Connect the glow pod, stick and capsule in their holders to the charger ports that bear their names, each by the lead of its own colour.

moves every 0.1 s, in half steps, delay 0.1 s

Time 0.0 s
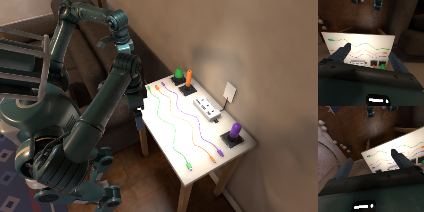C549 R477648366499600501469499595110e446609299 L460653438500600499468501595110e400610483

hold
R500494500 L500494500
R500482500e500482500 L500482500e500482500
R500464500e500464500 L500464500e500464500
R500452500e500454500 L500452500e500454500
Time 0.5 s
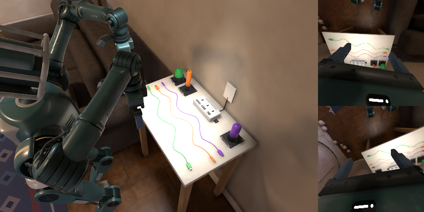C549 R477645366499600501469499595110e446607299 L460650439500600499468501595110e400609483

R500446500e499454502 L500446500e501454498
R500450500e499454502 L500450500e501454498
R500458500e500456500 L500458500e500456500
R500466500e501458498 L500466500e499458502
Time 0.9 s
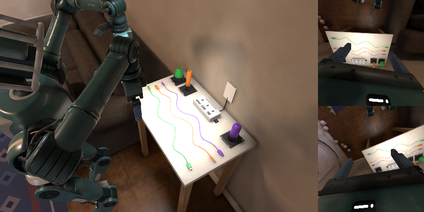C549 R477635366499600501469499595110e446597300 L460639439500600499468501595110e400599483

R500476500e502466496 L500476500e501466503
hold
hold
hold
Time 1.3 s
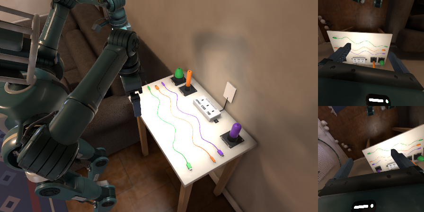C549 R477631366499600501469499595110e446591299 L460635438500600499468501595110e400592483

hold
hold
R500500500 B502499501
B510496504
B522492509
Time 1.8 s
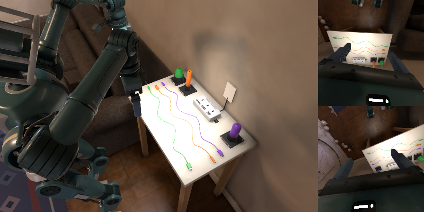C549 R477631366499600501469499595110e447591299 L460635439500600499468501595110e400592483

B534487514
B545483518
B553481521
B558479523
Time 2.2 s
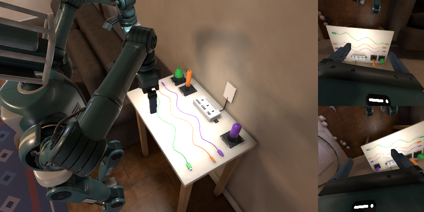C549 R491631369500600501466499594110e464591302 L472635441500600499465501594110e410592483

B560478524
B560478524
B558479523
B553481522
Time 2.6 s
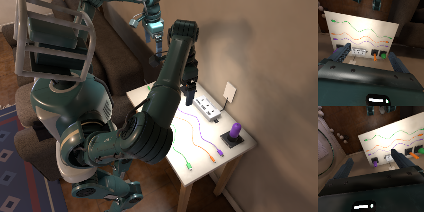C549 R519631377499600501459499591110e496591308 L494635448500600499458501591110e430592485

B545484519
B535487515
B524491510
B512495504
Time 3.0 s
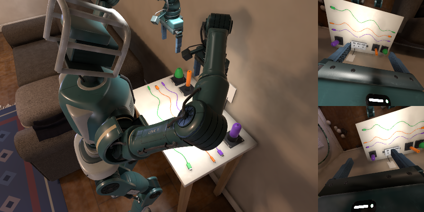C549 R540631385499600500454499589110e521591314 L512635454499600499453501588110e445592488

hold
hold
hold
hold
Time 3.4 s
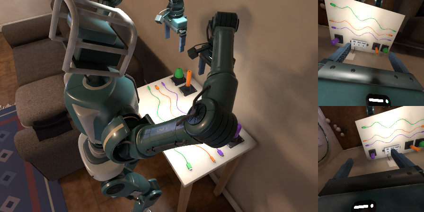C549 R543631386499600501453499588110e524591315 L514635455500600499453501588110e447592488

hold
hold
hold
R507520499498510495460 L495518511505490498460
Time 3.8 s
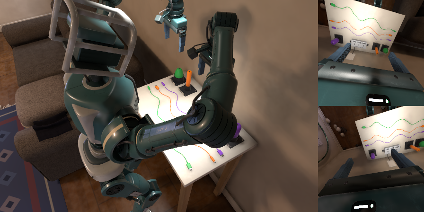C549 R543631386499600501453499588110e524591315 L514635455500600499453501588110e447592488

R516542499497520492460e511512496 L491540522508480497460
R522558500497526487460e520518496 L489556532511474496460
R524564501496530485460e518516500 L488562539515470496460
R525570499495532484460e522518504 L485564539516466495460
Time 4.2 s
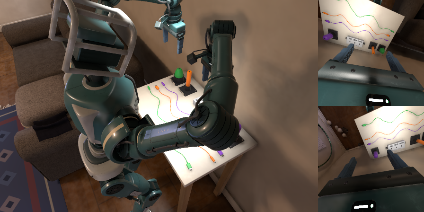C549 R546638386505600499465503593086e527593315 L512642459501600505442497582090e445593491

R525572499495534484460e522520509 L482566540516466495460
R527570500496534485466e516512512 L484566541515466496462
R528570498496534485500 L484566541515466496500
R526570497495534484500e523516520 L482566540516466495500e500518518
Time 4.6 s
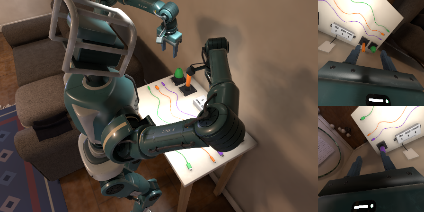C549 R551653386515599492489510599050e531596317 L509656467501599517424490564054e441594493

R525570499495532484500e526520524 L482566540516466495500e505526522
R525570499495532484500 L484566541516466495500e510534525
R525570499495534482500e524520532 L484566541516466495500e513534524
R525570499497534483500e531530533 L482566540515466496500e516540526
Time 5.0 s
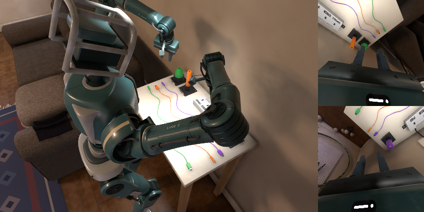C549 R557668385523596483515514598034e535599322 L505671476499596529410487541034e442599497

R525568499496534485500e533538532 L481566538515466496500e517550529
R524568496496532485500e534542535 L481566538516466495500e516552526
R523570498495532484500e534548535 L483566539516466495500e517552524
R521570497495534484500e533550537 L483564539516466495500e519550520
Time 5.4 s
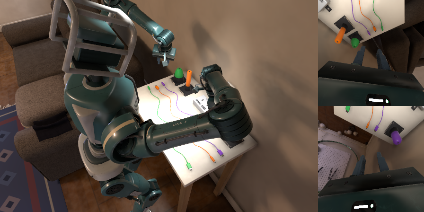C549 R562683385529592473540514590034e542607329 L501685485493592539402486516034e446609503

R521570497496534485500e527548540 L481566538516466495500e519546516
R521568499497532483500e524554537 L481566538515466496500e517550515
R521570499497532483500e523558538 L482566536515466496500e518552513
R521570497495534484500 L482566536516466495500e517550511
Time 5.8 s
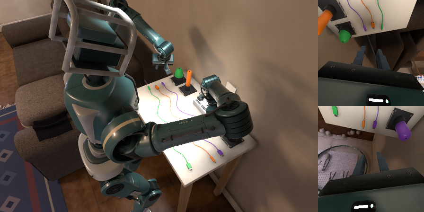C549 R566698384531587462563511577034e548618338 L498699493485587547401489489034e449620507

R521570497495534484500 L483566534516468495500e514558512
R519568498496532485500 L481566533515468496500e513558509
R516564499498530486500e512564526 L482562531515470496500
R513552500497524487500e510562521 L488552525513474495500
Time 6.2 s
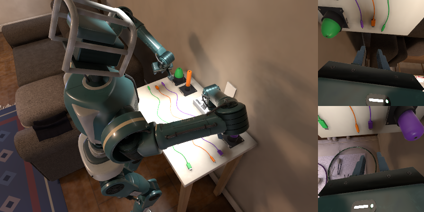C549 R571713384530582451581505559034e551629347 L494713500475582552407495464034e453631509

R510542498498520490500e505542518 L491540518509480495500
R504522500498510495500 L493522510505490498500
L496508503
L501500498500500500500
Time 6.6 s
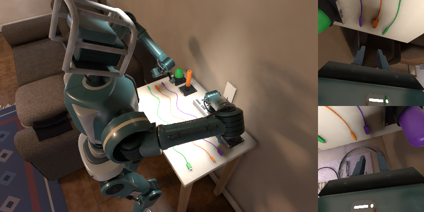C549 R573722383528579445589500546034e552638351 L491722504469579554413500450034e455637509

hold
R500502500500500500500 L500502500500500500500
R502518501495500497500 L500516500505500503500
R501534503487500494500 L500534500512500508500
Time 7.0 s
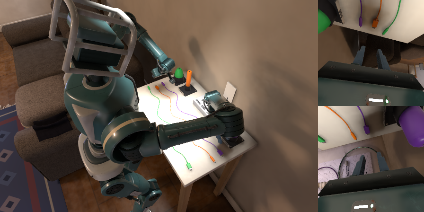C549 R573722383529579445589500546034e552638351 L491722504469579554413500450034e456637509

R499546502482500491500 L503546499517500511500
R499550502481500488500 L503548499519500512500
R499544502483500489500 L501542498518500509500
R499534502488500492500 L501532498513500506500
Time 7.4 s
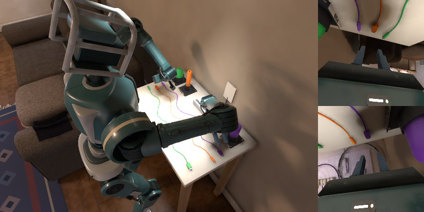C549 R573731383533570436589500546034e551646360 L492731504464570562413500450034e465644504

R500518500493500496500 L500518500507500504500
hold
R500500500 L500500500
hold
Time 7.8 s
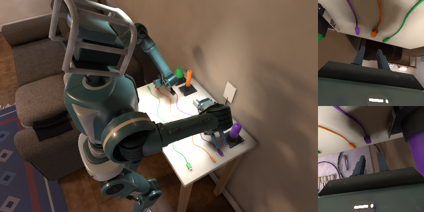C549 R573736383535564432589500546034e549651365 L492735504462565566413500450034e469648501

R500502500
R501518498
R503534495e498530499
R503542495500502500500e497542496
R502542496e496538496
